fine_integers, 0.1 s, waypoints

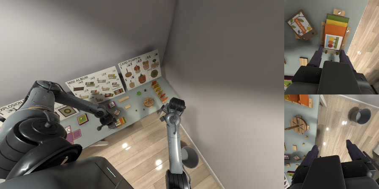R 463 5 226, 0 0 -100, 0 -100 0, 94. L 168 326 30, 0 0 -100, -42 -91 0, 57. Base. Camera 209 38 924, 35 27 -90, 62 -79 0
46328,517,22638,-31415,-1,0,9400,16777,32606,2976,30639,-6739,-32,5661,0,0,0

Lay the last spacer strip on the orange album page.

46327,519,22637,-31417,-7,-1,9400,16795,32617,2992,30640,-6738,-27,6643,34,-75,8
